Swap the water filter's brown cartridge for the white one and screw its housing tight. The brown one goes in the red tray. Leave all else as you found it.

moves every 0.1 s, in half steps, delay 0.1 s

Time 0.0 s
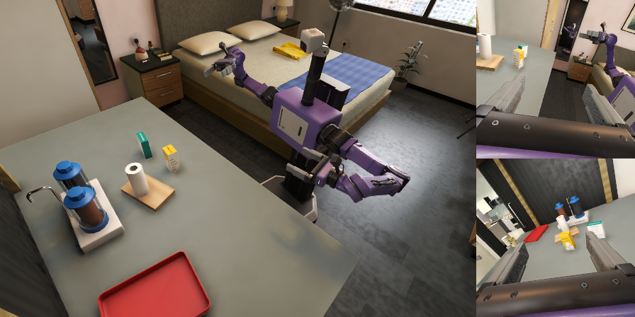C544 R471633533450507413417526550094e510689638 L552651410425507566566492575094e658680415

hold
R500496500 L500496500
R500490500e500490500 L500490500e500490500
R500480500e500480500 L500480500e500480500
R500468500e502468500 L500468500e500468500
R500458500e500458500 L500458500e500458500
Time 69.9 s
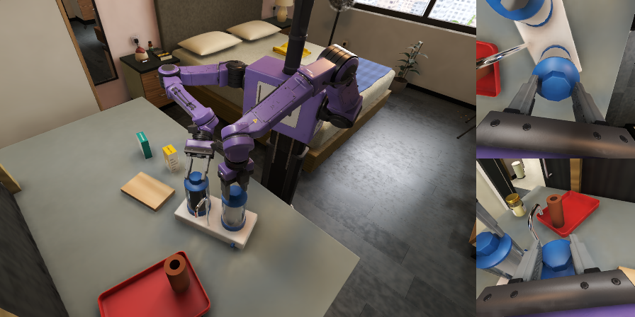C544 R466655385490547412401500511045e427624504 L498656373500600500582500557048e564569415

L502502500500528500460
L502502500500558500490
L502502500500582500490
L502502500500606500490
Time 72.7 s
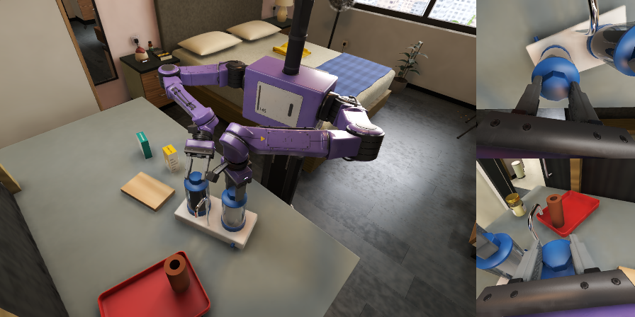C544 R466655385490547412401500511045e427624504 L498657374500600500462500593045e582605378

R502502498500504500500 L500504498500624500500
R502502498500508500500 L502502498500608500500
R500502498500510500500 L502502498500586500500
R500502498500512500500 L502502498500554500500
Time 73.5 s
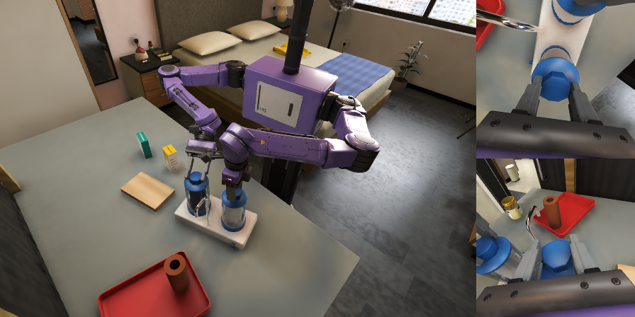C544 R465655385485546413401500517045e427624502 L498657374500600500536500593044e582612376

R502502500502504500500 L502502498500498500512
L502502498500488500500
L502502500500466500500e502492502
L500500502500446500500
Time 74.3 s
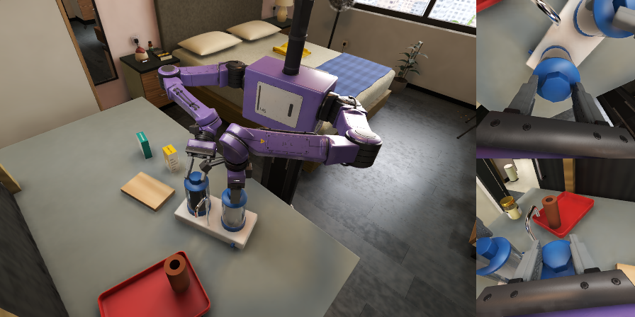C544 R465655385484547413402500518045e427624502 L498657373500600500478500598056e582608377

L502500500500460500500
L502500500500482500460
L500498500500502500460
L502500498500516500460
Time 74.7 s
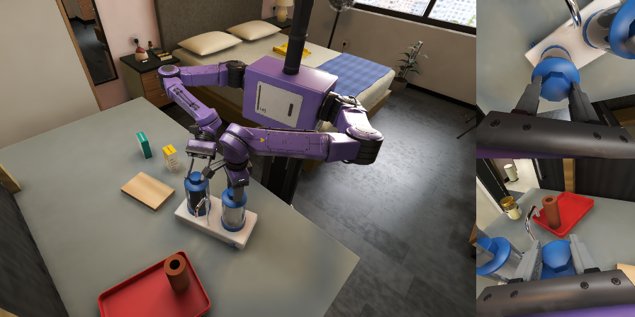C544 R465655385484547413402500518045e427624502 L498657373500600500466500594045e582606377

R502502500500504500500 L502500500500536500490
R500502500500506500500 L502500500500552500490
R500502500500510500500 L504500500500558500490
R500502500502512500500 L506500499500554500500
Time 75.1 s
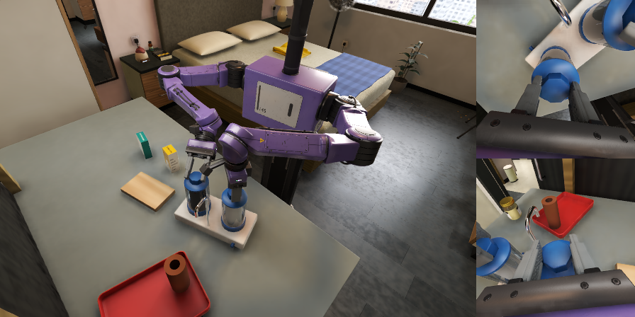C544 R465655385483546413402500519045e427624501 L498657374500600500485500599045e582607377

R500502500502514500500 L504500498500542500500
R500502500
R500502500500508498500
hold
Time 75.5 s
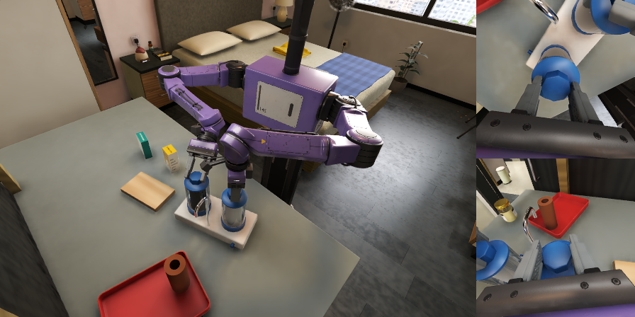C544 R465655385478547414403499525044e428624499 L499657373500600500499500600045e583608377

hold
hold
R502502500502504498520 L500500500498510500524
Le498510498
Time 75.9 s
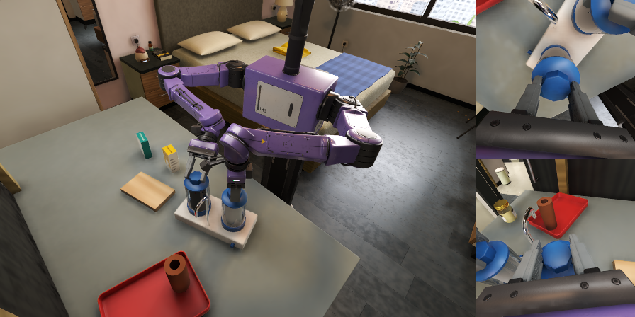C544 R465655385477547415403500525064e428624499 L499657373500600500499500600047e583608377

R500498500500502500500
L500500500500506500500
R501496506 L498496500
R503494512 L498488500
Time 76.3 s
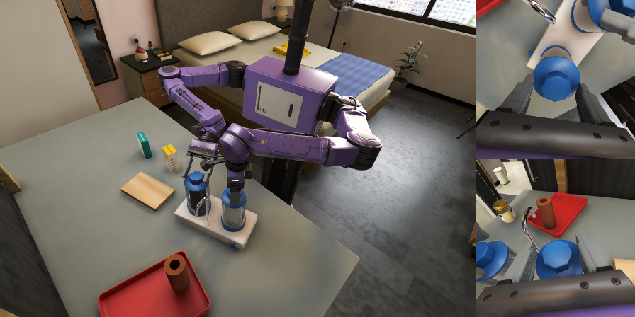C544 R465655385477547415403500526064e428624499 L499657373500600500503500600069e582610377

R511490527 L504474498498500502500
R522484544500502500500 L515458493497496506500
R541484556 L534448481495488513500
R564488558502506500500 L557444469492480523500
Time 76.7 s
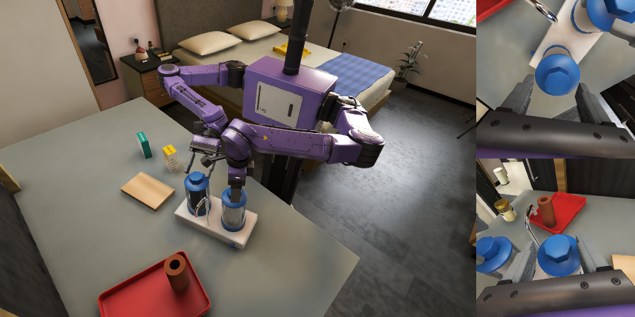C544 R470652393476547415404500527064e427622502 L502650371495600498499502600069e586607376

R587502546502508500500e512490453 L580450454489474533500
R605516526504510500500e528488411 L599458443486468542500e656524497
R612532500504512500500 L608464434488464545500e670538512
R612540475504512500500 L612468431491464549500e670546530
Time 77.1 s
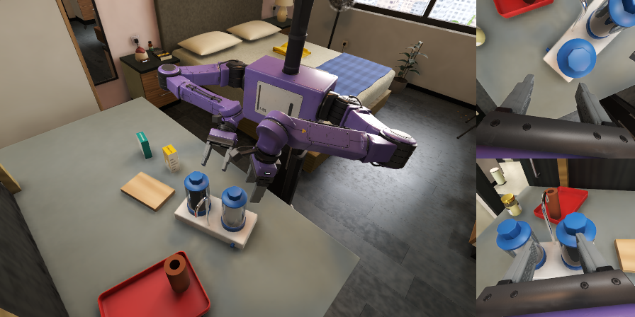C544 R487655397471548417406500533064e431620489 L518642361471595487478507597069e611609376

R601544458502512500530 L606468436492466547500e659546545
R586542450502510498500 L597470443494470545500
R566536456502508498500 L578474457495476535500
R543524466 L553480469498482526500
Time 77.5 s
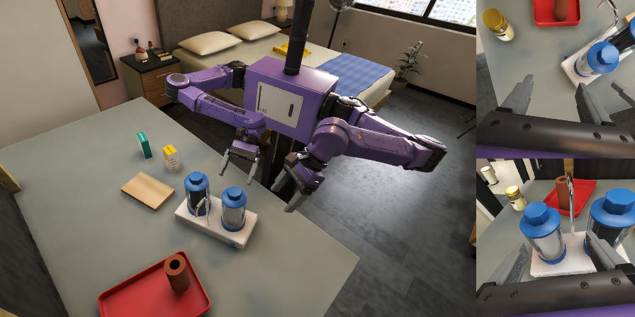C544 R501662389467550420408500539094e444620468 L534637352452585478462503592069e637616384

R524514480500502500500 L528488481499490514500
L511496491
hold
L500500500500500500500
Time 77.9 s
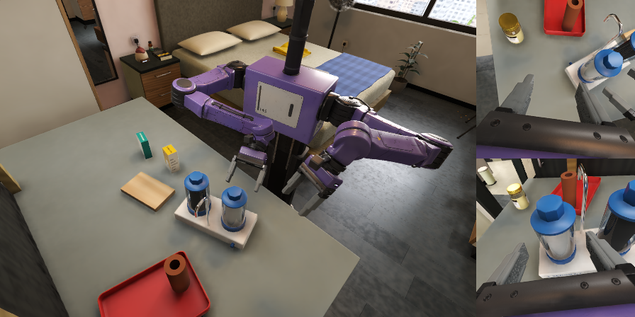C544 R504664386466550420408500540094e448620464 L537636350448582476458500591069e642618387

hold
hold
R497504492
R492510483
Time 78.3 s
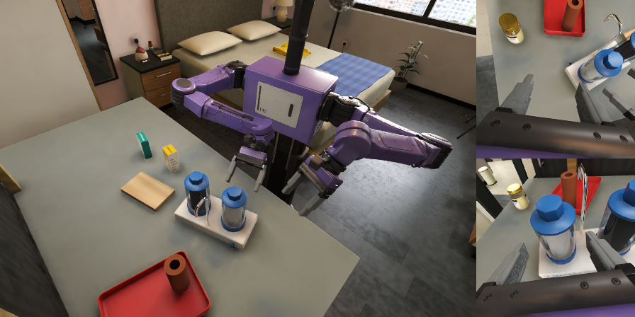C544 R504664386466550420408500539094e448621464 L538636350448582475458500591069e642618387

R485520467502500500500
R480524458
R479526450
R479522450
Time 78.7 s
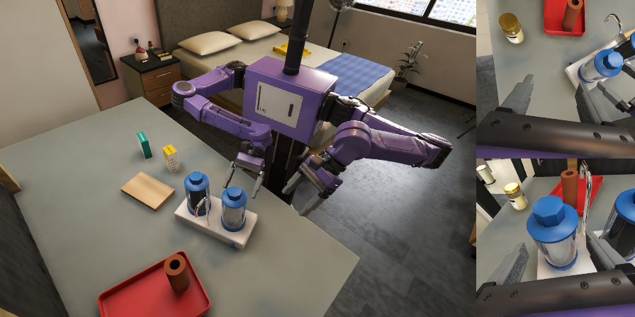C544 R501668379466550421408500540094e448624464 L537636350448582475458500591069e642618387

R481518452
R482514457
R487508469
R490504481
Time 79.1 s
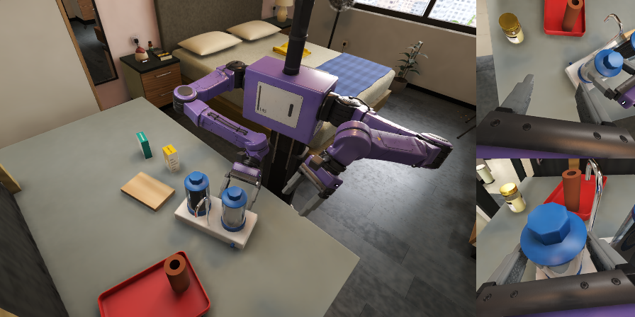C544 R498670371466550421408500539094e449628463 L537636350448582475458500591069e642618387

hold
hold
R500500500
R500500500500500500460
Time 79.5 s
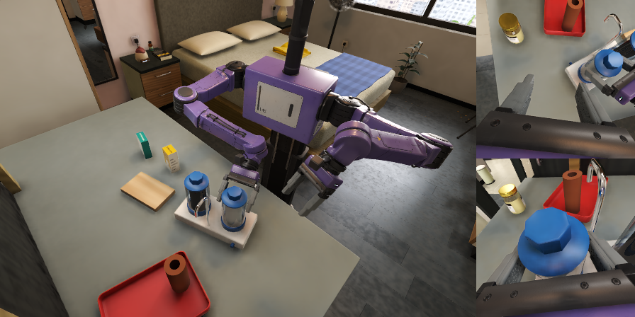C544 R497671370466550421408500539089e449628463 L537636350448582476458500591069e642618387

R500500500500500500460
R500500500500500500490
R500500500500500500490
R500500500500500500490
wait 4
R500494500
R500488500500500502500
R500478500500500504500
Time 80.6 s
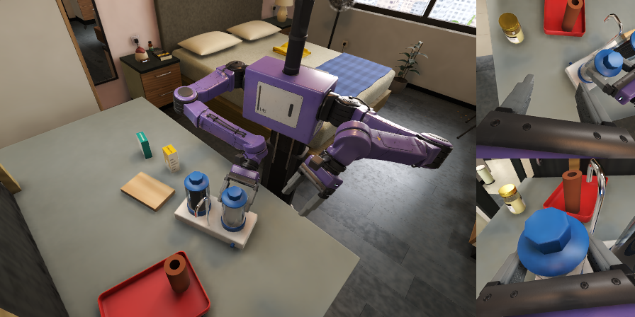C544 R497671370466551421408500539086e449628463 L537636349448582476458500591069e642618387

R500468500501500508500
R500464502
R504466504501498512500
R505468508
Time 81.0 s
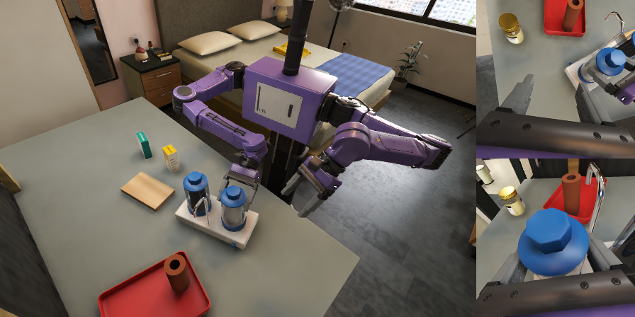C544 R497667370466551421408500540086e449626463 L537636349448582476458500591069e642618387

R503474508501500516500
R503480508501500516500
R503488506
hold
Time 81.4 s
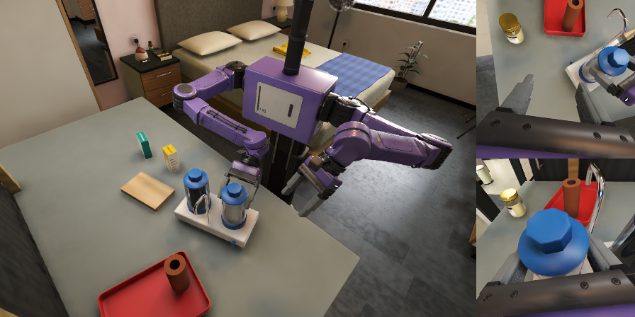C544 R497666370464550421408497540086e450624462 L537636349448582476458500591069e642618387

hold
R501490506503500512500
R501488506503498514500
R503488506503496514500
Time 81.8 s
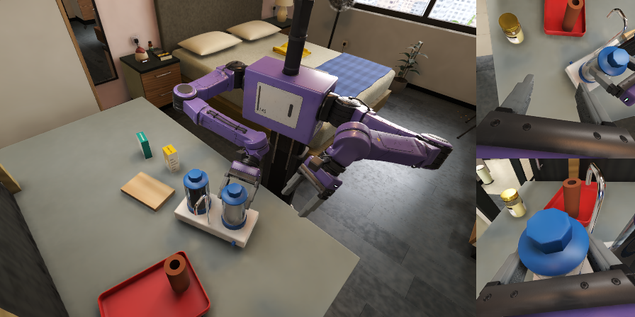C544 R497666370464550421408497539086e450624462 L537636349448582476458500591069e642618387

R505488508501492514500
R505488510501488514500
R503488512501484514500
R501486512503478512500
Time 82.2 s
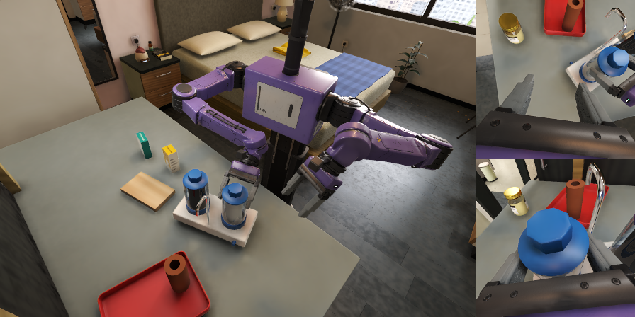C544 R497665370470549418405494531086e448625464 L537636349448582476458500591069e642618387

R499488512503472512500
R491488513503466512500
R483490516501462512500
R476490518501460512500
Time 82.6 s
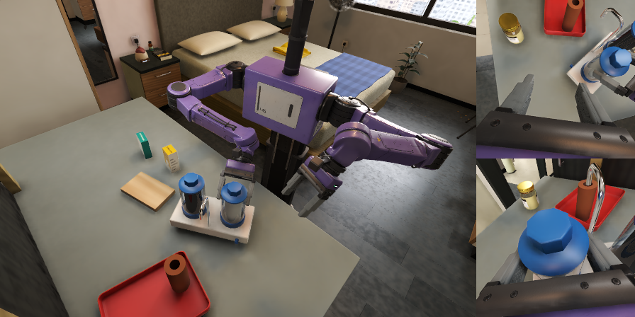C544 R496665371486550415401494513086e440627472 L537636349448582476458500591069e642618387

R466490519501458512500
R456488518501458512500
R443486515499460512500
R431488512497464512500
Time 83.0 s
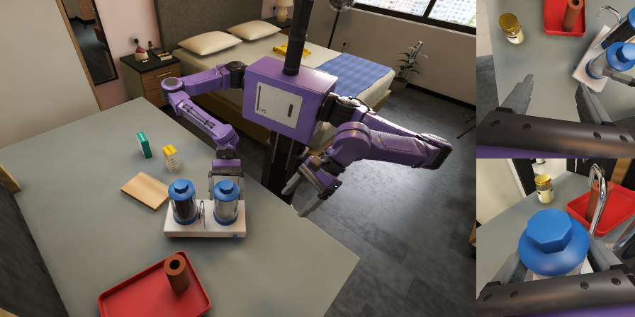C544 R489666374510551415401495486086e432628486 L537636349448582476458500591069e642618387

R418488508497468512500
R408488503497474512500
R399486497497480512500
R391484492495486513500
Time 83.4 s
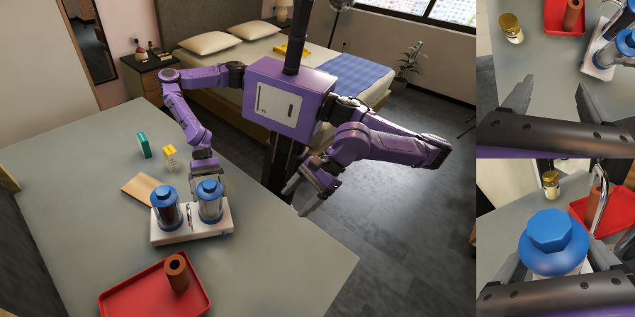C544 R475666374526551418406496468086e429622495 L537636349448582476458500591069e642618387

R386482485495492513500
R383482477
R383484473495504513500
R383486469493510513500
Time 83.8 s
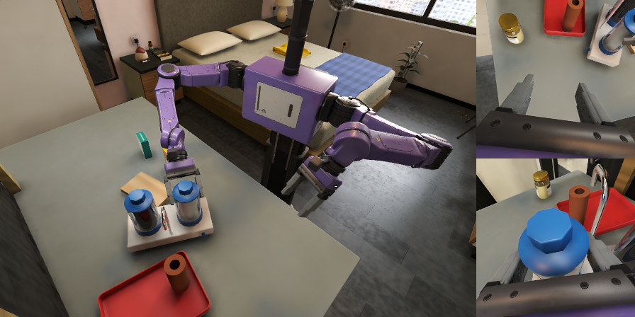C544 R455666370529552420407496464086e428623497 L537636349448582476458500591069e642618387

R386482464493516513500
R390482466493522513500
R397480469493528513500
R401480477493532513500
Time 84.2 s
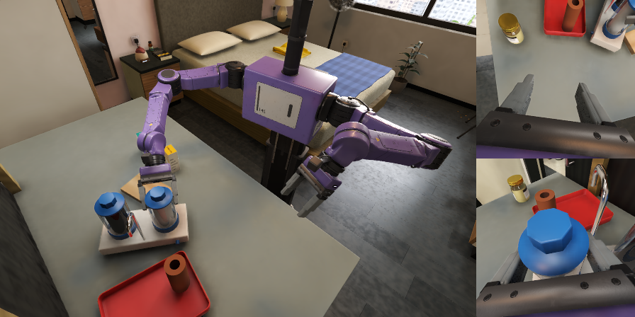C544 R435666364519551416403495475086e429625494 L537636349448582476458500591069e642618387

R408480484495536513500
R415480492495540513500
R424480501495542513500
R430478509495542513500
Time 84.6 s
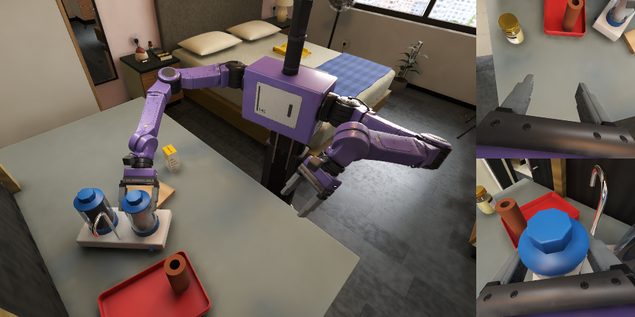C544 R418667362494551414400494504086e430620491 L537636349448582476458500591069e642618387

R435478516497540512500e504464500
R439476518497540512500e500486504
R438476520497540512500e498502504
R436478520497540510500e500506502
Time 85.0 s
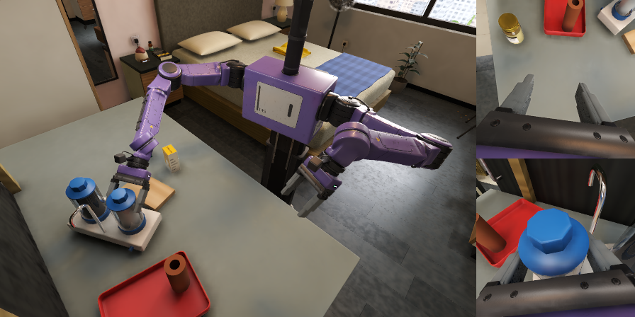C544 R406666364471551419405493530086e431617490 L537636349448582476458500591069e642617387

R434478520497540510500e502504498
R433478518497540510500
R431478518499542512500
R429482517499540512500
